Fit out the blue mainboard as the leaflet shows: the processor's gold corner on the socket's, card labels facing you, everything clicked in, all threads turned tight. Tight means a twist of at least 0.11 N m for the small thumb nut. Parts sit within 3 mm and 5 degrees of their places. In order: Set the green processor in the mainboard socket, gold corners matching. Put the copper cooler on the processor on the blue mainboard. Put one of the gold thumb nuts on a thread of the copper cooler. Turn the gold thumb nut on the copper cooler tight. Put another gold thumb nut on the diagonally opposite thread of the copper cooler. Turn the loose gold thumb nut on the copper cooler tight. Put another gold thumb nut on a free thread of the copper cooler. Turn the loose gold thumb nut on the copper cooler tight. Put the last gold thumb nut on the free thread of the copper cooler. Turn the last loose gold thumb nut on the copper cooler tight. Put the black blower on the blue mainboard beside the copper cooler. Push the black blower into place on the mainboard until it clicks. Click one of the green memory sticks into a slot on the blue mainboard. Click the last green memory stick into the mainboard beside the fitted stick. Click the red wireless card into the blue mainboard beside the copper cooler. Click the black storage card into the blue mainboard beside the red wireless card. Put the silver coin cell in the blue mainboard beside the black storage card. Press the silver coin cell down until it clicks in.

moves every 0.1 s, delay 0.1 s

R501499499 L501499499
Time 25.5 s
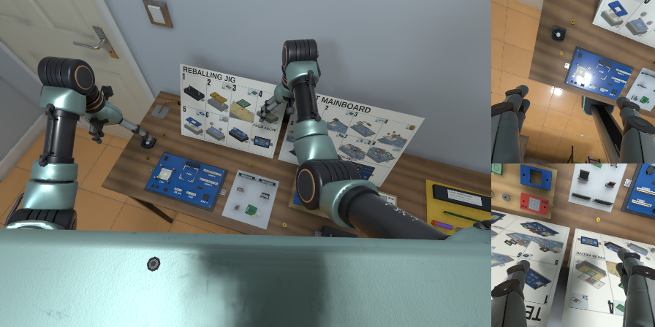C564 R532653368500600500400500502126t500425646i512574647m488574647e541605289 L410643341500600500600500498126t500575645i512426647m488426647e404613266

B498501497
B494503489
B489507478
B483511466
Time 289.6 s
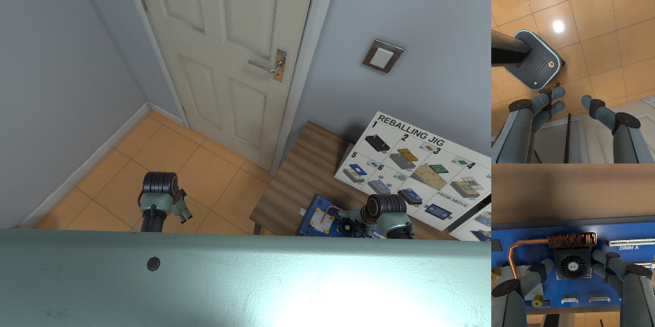C564 R593707290500600498585499448059t500462646i512537647m488538647e591618218 L445696300497600497437501578024t500521645i512480647m488480646e445625223

Rt500512500i500488500m500488500
Rt500508500i500493500m500492500
Rt500505499i500496499m500496499
Rt500503500i500496500m500496500
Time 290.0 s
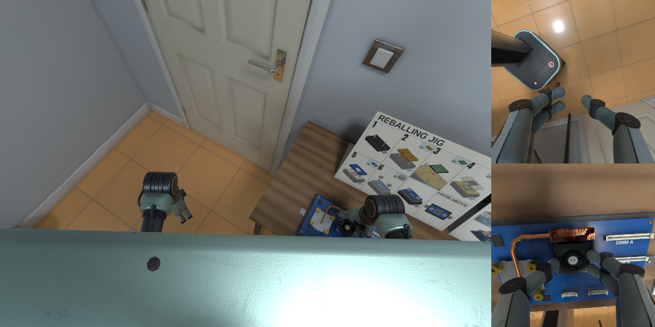C564 R593705289503600498585497448040t500471646i512528647m488528647e590618216 L445696300497600497437501578024t500521645i512480647m488480646e445625223

Rt500505499i500496499m500496499
Rt500510497i500492498m500492498
R499499499t500502500i500498500m500498500
R499501499t500498501i500501501m500501501
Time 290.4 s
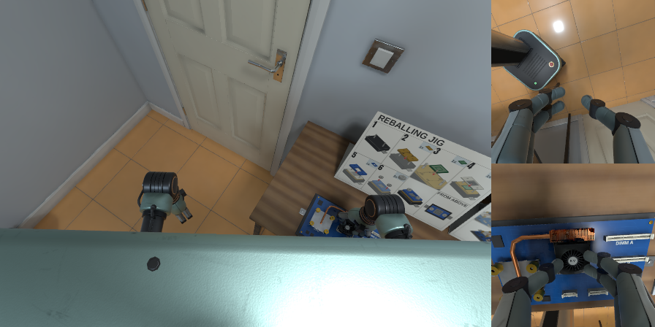C564 R593705289503600498585497448026t500479644i512522645m488522645e590618216 L445696300497600497437501578024t500521645i512480647m488480646e445625223

R499504499
R500507499
R500509499t500497501
R500511499
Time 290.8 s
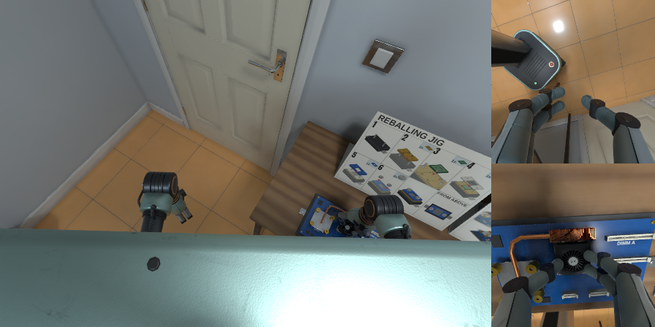C564 R593706289503600499585497448030t500477644i512524646m488524646e590618216 L445697300497600497437501578024t500521645i512480647m488480646e445625224

R501512499t500496502
R501513499t500495502
Rt500494503
R501511499t500493503
R501507499
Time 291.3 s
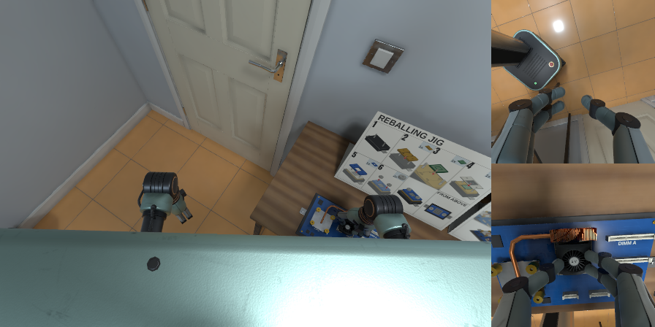C564 R594706290503600499585497448030t500478644i512525646m488525646e591619218 L445697300498600497437501578024t500521645i512480647m488480646e446625225

R501502499t500492504
R501498499t500491504
R500496499t500481502i500509500m500508500
Rt500476500i500513500m500513500
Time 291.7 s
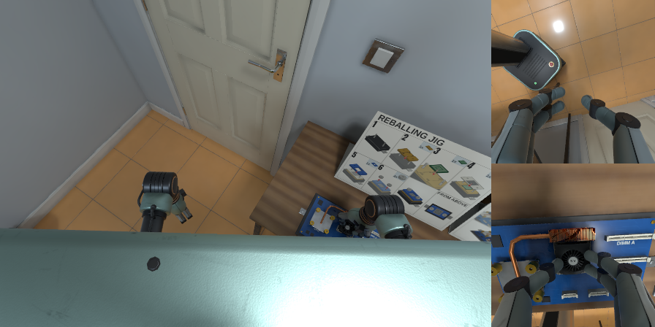C564 R593706289502600498585497448032t500475646i512525647m488525647e590618216 L445696300497600497437501578024t500521645i512480647m488480646e445625223

Rt500490498
Rt500500499
Rt500505499
hold
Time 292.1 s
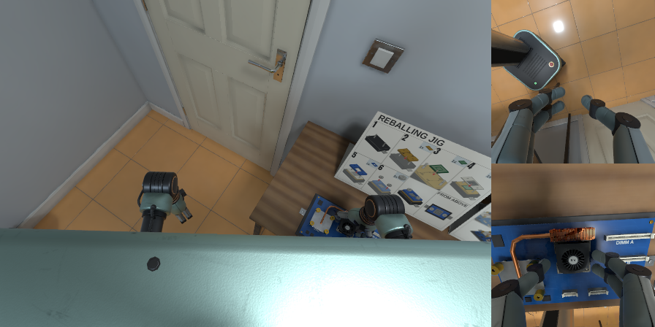C564 R593705289503600498585497448061t500458646i512536647m488536647e590618216 L445696300497600497437501578024t500521645i512480647m488480646e445625223

R501502501
R503506503501500502500
R503508503502500503500
R502507502
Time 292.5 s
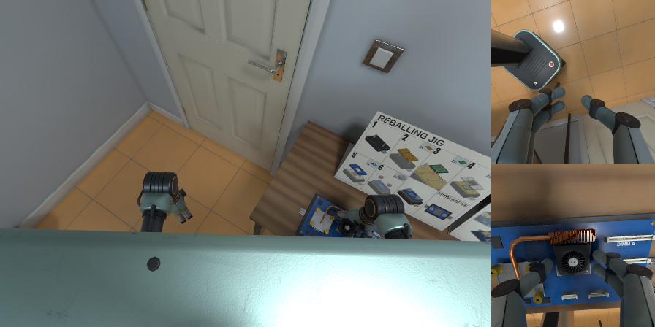C564 R593707289501600498585498448059t500461645i512537647m488537647e591618217 L445696300497600497437501578024t500521645i512480647m488480646e445625223

R500504500
hold
hold
Rt500504500i500496500m500496500
Rt500505500i500495500m500495500
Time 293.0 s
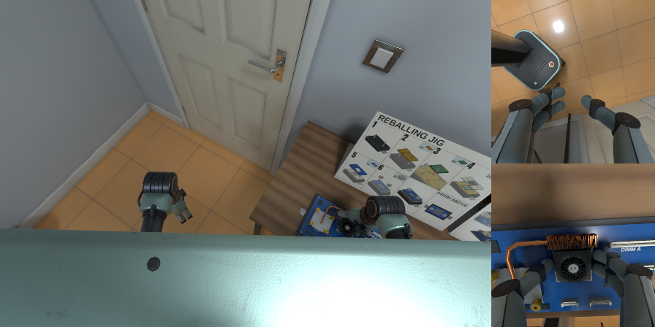C564 R594709290500600500585500448059t500461645i512537647m488537647e591618217 L445696300497600497437501578024t500521645i512480647m488480646e445625223

Rt500505500i500495500m500495500
Rt500505500i500500499m500495500
Rt500503500i500498500m500498500
Rt500508498i500493499m500494499
R500500499t500514497i500488499m500489498
Rt500516496i500487498m500488497
Rt500516496m500487497
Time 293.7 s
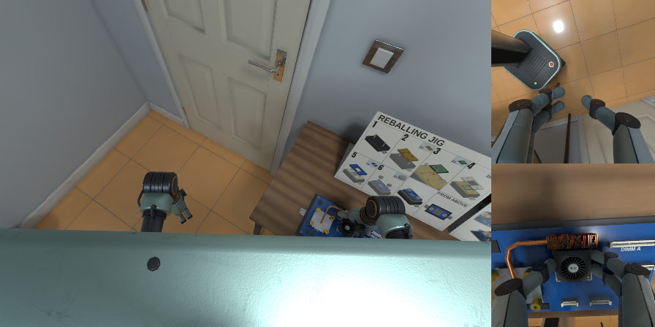C564 R594709290500600500585500448049t500466645i512533646m488532646e591618217 L445696300497600497437501578024t500521645i512480647m488480646e445625223

R500499499t500517496
R500497499i500488498
hold
R500497499
R499496499
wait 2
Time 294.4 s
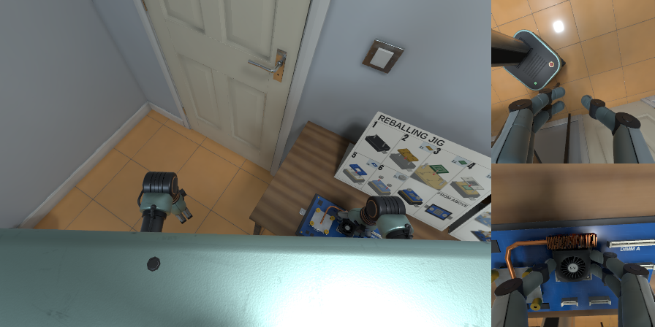C564 R594708290500600500585500448049t500466645i512532647m488532646e591618217 L445696300497600497437501578024t500521645i512480647m488480646e445625223

R500498500
R500499499t500513497i500491498m500491498
Rt500504500i500497500m500497500
Rt500499500i500501500m500501500
Rt500498500i500502500m500502500
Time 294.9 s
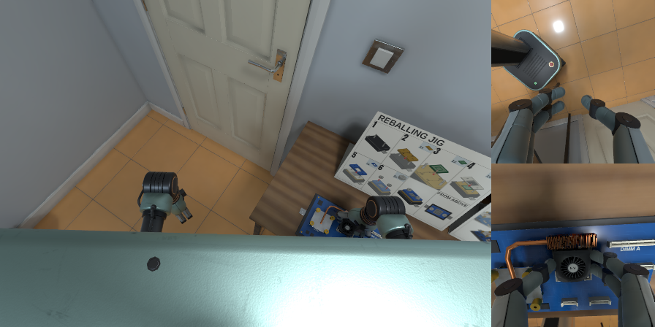C564 R594708290500600500585500448050t500465646i512533647m488533647e591618217 L445696300497600497437501578024t500521645i512480647m488480646e445625223

Rt500497500i500503500m500503500
Rt500497500i500504500m500503500
Ri500503500m500503500
R499499500t500499500
hold
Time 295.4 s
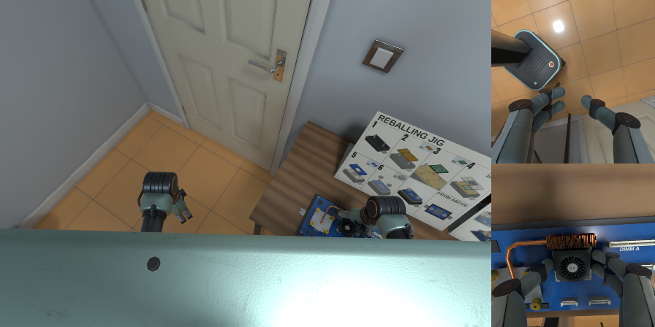C564 R594708290500600500585500448058t500461646i512537647m488536647e591618217 L445696300497600497437501578024t500521645i512480647m488480646e445625223

Rm500501500
R499497499
R499493499
R500487499
R500479499
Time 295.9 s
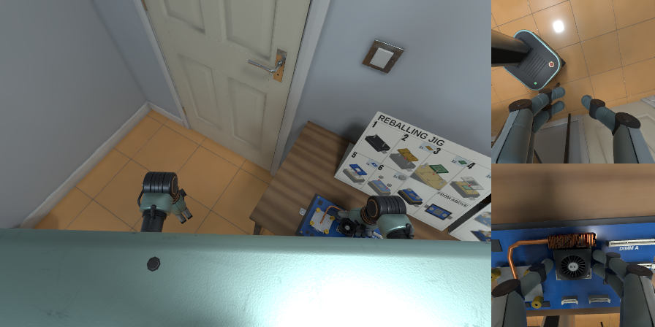C564 R594707290500600500585500448059t500461646i512537647m488537647e591618217 L445696300497600497437501578024t500521645i512480647m488480646e445625223

R499473499
R499476499
R500482500
R500489500
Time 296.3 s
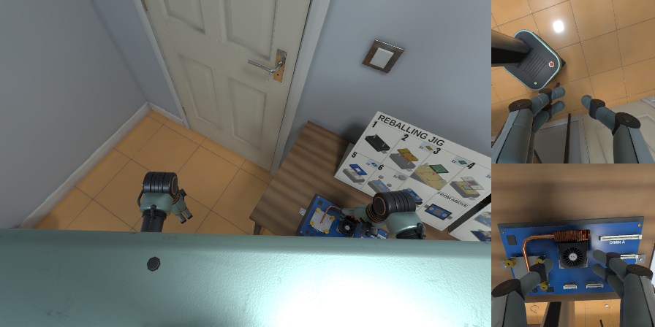C564 R594698290500600500585500448059t500461646i512537647m488537647e597614214 L445696300497600497437501578024t500521645i512480647m488480646e445625223

hold
hold
hold
hold
B497498496
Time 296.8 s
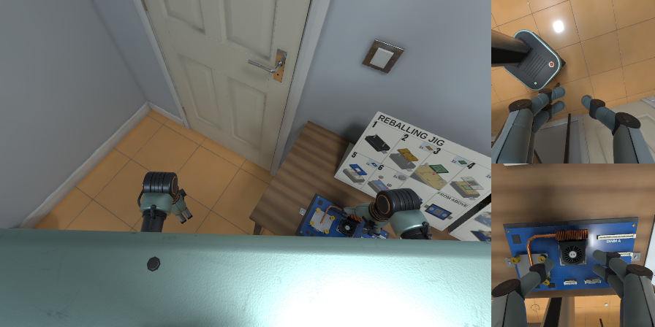C564 R594695290500600500585500448059t500461646i512537647m488537647e598613214 L445696300497600497437501578024t500521645i512480647m488480646e445625223

B486492484
B471485469
B459480458
B455479454
